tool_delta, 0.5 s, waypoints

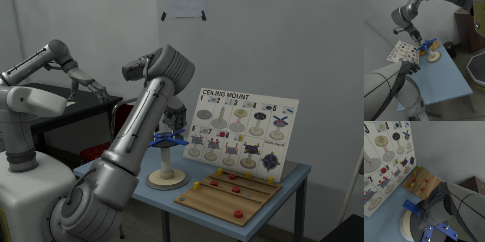R -54 423 1215, -18 97 19, 74 26 -62, 2, tips 18 39 123, 19 66 124, 7 47 72, -11 45 65. L -412 377 1430, 0 100 0, -93 0 38, 104, tips 6 35 118, 25 -136 118, 7 -137 118, -12 -138 114. Base. Camera 611, -1 31 95, 100 5 0

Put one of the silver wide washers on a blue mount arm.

R500500503499500500499t499504498i501496498m500500500r500500501 L500500500t500500500m500500500r500500500 B500500500
